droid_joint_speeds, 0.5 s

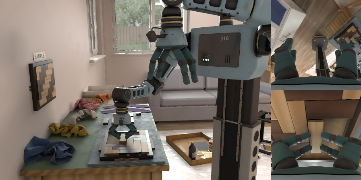R joints 7 32 -15 98 33 -95 57, 425 -301 38, 0 0 -100, 76 -65 0, 20, tips 19 -18 108, 19 18 109, -19 18 109, -19 -18 109. L joints 104 20 -87 64 -82 102 -44, 560 109 396, 0 0 -100, 0 -100 0, 112, tips 19 66 131, 19 -66 131, -19 -66 131, -19 66 131. Torso joints 817. Camera 1074 537 491, -65 -74 -20, -75 66 -2

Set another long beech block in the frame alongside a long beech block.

[0.00, -0.01, -0.01, -0.02, -0.01, 0.02, 0.00, 0.95, 0.000, 0.000, 0.000, 0.000, 0.000, 0.000, 0.000, 0.000, 0.000, 0.000, 0.000, 0.000, 0.00, 0.00, 0.00, 0.00, 0.00, 0.00, 0.00, 0.00, 0.000, 0.000, 0.000, 0.000, 0.000, 0.000, 0.000, 0.000, 0.000, 0.000, 0.000, 0.000, 0.000]
